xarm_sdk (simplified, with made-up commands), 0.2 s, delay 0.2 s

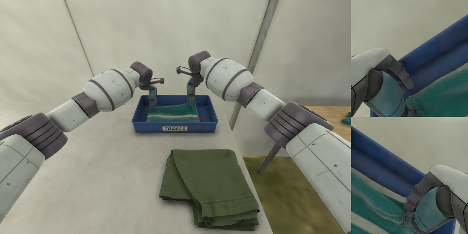R 940 -91 94, -34 0 -94, 94 -1 -34, 0, tips 22 49 152, 30 69 154, 6 67 153. L 965 141 64, -13 0 -99, -99 0 13, 37, tips 21 -29 153, 30 -87 154, 6 -87 154. Base. Head 0 39. Camera 235 0 557, 78 0 -63, 0 -100 0
right.set_servo_cartesian([940.2, -91.2, 93.5, -160.3, 0.1, 89.3])
right.set_gripper_position(0)
right.move_thumb(22.2, 48.7, 152.3)
right.move_index(29.5, 68.7, 154.0)
right.move_middle(5.9, 66.9, 152.7)
left.set_servo_cartesian([965.1, 140.6, 63.6, 172.2, 0.0, -90.1])
left.set_gripper_position(267)
left.move_thumb(20.7, -29.2, 153.3)
left.move_index(29.6, -87.0, 154.5)
left.move_middle(5.9, -86.9, 154.4)
base.move(0.0, 0.0, 0.0)
head.move(0.1, 39.0)

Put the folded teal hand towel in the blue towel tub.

right.set_servo_cartesian([939.1, -91.2, 95.8, -160.3, 0.1, 89.3])
right.move_thumb(23.9, 69.7, 144.2)
right.move_index(29.1, 53.8, 147.9)
right.move_middle(6.2, 62.6, 150.8)
left.set_servo_cartesian([964.0, 137.7, 74.2, 172.2, 0.0, -90.1])
left.set_gripper_position(270)
left.move_thumb(20.9, -28.9, 153.3)
left.move_index(29.5, -87.1, 154.5)
left.move_middle(5.9, -87.1, 154.3)
